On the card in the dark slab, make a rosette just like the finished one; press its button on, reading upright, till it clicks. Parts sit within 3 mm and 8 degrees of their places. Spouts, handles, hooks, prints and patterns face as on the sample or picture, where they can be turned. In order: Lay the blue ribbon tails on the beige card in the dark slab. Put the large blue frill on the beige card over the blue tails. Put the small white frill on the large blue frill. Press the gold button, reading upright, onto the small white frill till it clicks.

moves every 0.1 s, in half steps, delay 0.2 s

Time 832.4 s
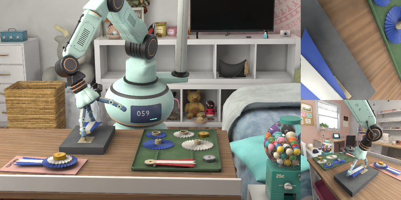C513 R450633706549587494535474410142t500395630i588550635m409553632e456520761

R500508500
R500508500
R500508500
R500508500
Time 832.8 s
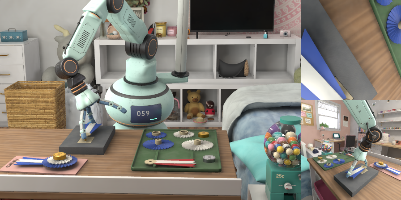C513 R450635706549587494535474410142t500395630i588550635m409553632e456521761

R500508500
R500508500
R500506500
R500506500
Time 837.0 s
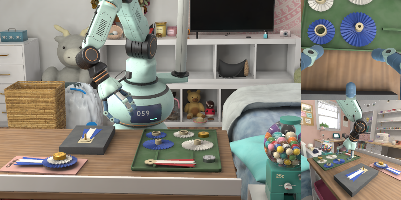C513 R474622702555583490450523416077t500446647i537522646m463521647e468512765

R522504497516528496500t500512500i496498500m505498500
R522504497516530496500t500512500i496498500m504498500
R521504495515530494500t500512500i497498500
R522504497515528494500t500502499i497498499m504498499
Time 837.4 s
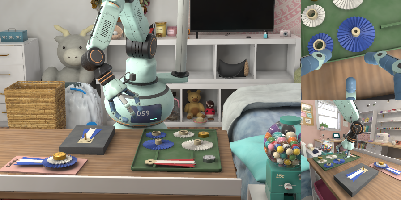C513 R479623701555582489435535433054t500459647i528516646m473516647e470511764

R522504497517528494500t500508498i487492496m513492496
R524504497518528496500t500502499i498499499m503498499
R524506497516528496500t500510498i492495497m508495497
R522506497515530494500t500501501i505503502m493504502
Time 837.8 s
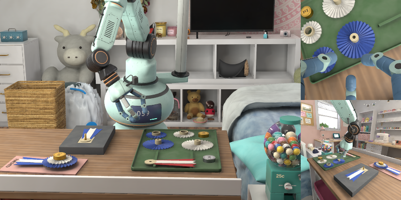C513 R485624700556582486423546456033t500470645i520511644m482511645e472511764

R522506497515530494500t500501500i499499500m499500500
R522506497516528496500t500498502i506503503m493504503
R522508497518528496500t500499501m496502501
R522508497517528494500
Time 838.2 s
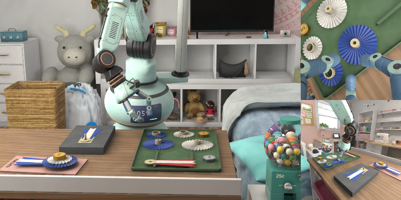C513 R490626699556582484417552480035t500472646i521512645m479512645e475511764

R522510497515528494500
R522510497516528496500
R524512497516528496500
R528518496516528496500
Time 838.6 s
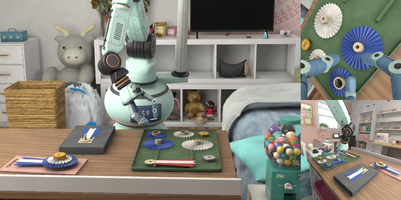C513 R495628699555582482418557506041t500471646i525514647m475514646e477511763

R530522495515526494500
R526522496509518496500
R520518497504510499500
R510510498
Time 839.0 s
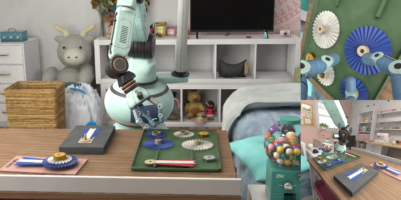C513 R500632698554582480422558525041t500471646i525514647m475514646e479512762

R504504499
hold
hold
R501506494500506500500
R503514487502516500500
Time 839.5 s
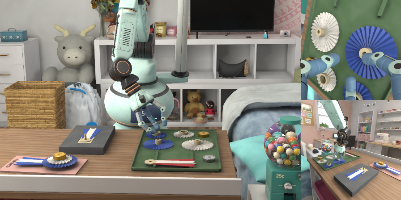C513 R502634697554582480423557528041t500471646i525514647m475514646e480514760

R504522483502526500500
R504526481500530500500
R505526485500526500500
R506526488500518500500
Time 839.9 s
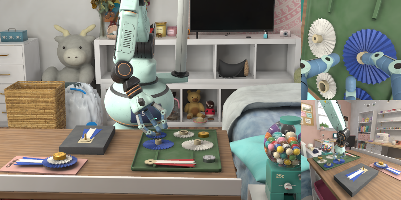C513 R503637694551582473428557539041t500471646i525514647m475514646e482516759

R506522490
R504516493
R503510497500502500500
hold
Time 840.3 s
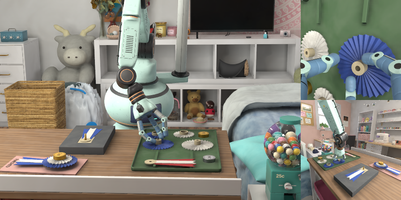C513 R504642692548582468433557547041t500471646i525514647m475514646e483518757

Ri500501500
Ri500502500
R500500500t500505500i495499500m504498500
hold
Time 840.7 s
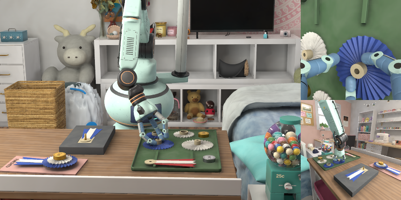C513 R504643691547582467433557547041t500471647i525513647m475514646e483519756

R499502502t500505500i496498500
R497502503t500504500i497498500m504498500
R496502501t500502499i497498499m503498499
Rt500503499i496498499m504498499
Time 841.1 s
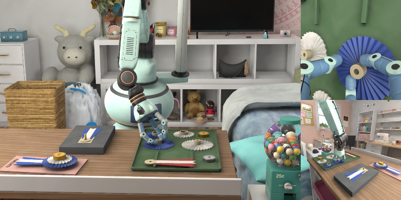C513 R504644691547582468433557547032t500477647i520512647m479512646e483519756

Rt500503499i496498499
Ri496498499
Rt500501500m503499499
hold
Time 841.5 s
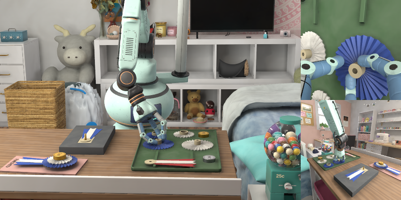C513 R504644691547582468433557547026t500480646i518510646m481511646e482519756

Rt500498502i501502501m501500501
R500498500t500498501
R498488500
R498474500m502500500
